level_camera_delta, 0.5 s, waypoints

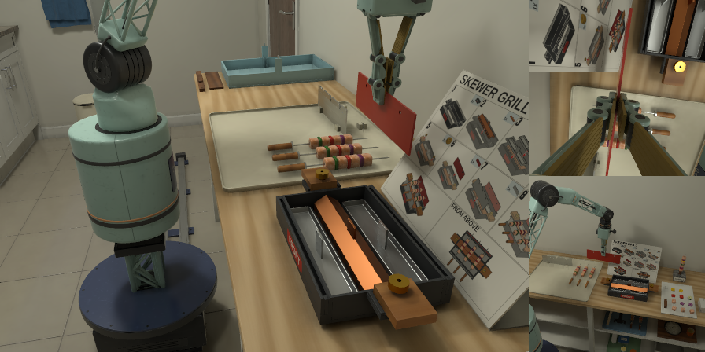R 243 262 889, -1 100 5, -98 0 -18, 3. Base. Camera 482, -1 45 89, 100 3 0

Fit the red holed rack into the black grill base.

R490527298499500500497 B500500500
